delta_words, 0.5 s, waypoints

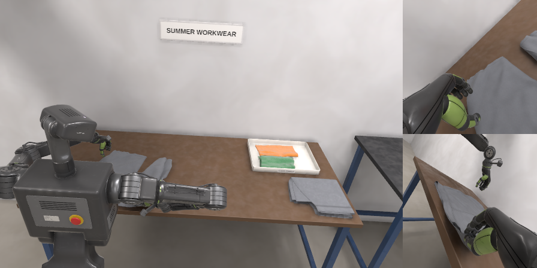R -244 1107 1108, -27 90 34, -61 -43 67, 0, tips 16 43 122, 21 57 125, 5 56 124, -12 53 121, -28 55 110. L -511 1018 1426, 2 100 4, -20 5 -98, 46, tips 15 -16 124, 21 -77 125, 4 -78 125, -12 -78 122, -28 -80 109. Base. Camera 1154, 2 52 85, 100 -5 0

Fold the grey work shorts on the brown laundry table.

R left 2 up 10 away 5 tipnear 8 ccw 10 tipright 9 open 1t501512496i500492497m500497499r500499500l500501500 L right 1 open 1t500501499i500500500m500500500r500499500l500499500 B500500500
